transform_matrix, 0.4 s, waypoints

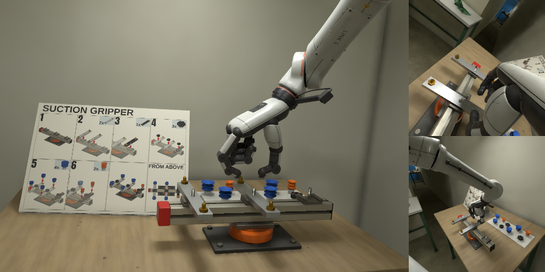R 548 -90 137, 0 0 -100, 40 92 0, 24, tips 23 35 155, 24 98 157, 9 62 103, -14 58 87, -31 56 80. Base. Camera -34 497 363, 78 -60 -16, -60 -80 6
matrix: -0.915 0.403 0.003 0.548 0.403 0.915 0.001 -0.090 -0.003 0.002 -1.000 0.137; gripper: 0.024; thumb: 0.023 0.035 0.155; index: 0.024 0.098 0.157; middle: 0.009 0.062 0.103; ring: -0.014 0.058 0.087; little: -0.031 0.056 0.080
base: 0.000 0.000 0.000

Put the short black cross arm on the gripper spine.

matrix: -0.918 0.397 0.000 0.548 0.397 0.918 0.001 -0.090 0.001 0.001 -1.000 0.171; gripper: 0.023; thumb: 0.024 0.035 0.155; index: 0.024 0.097 0.156; middle: 0.009 0.062 0.105; ring: -0.014 0.058 0.093; little: -0.030 0.056 0.084
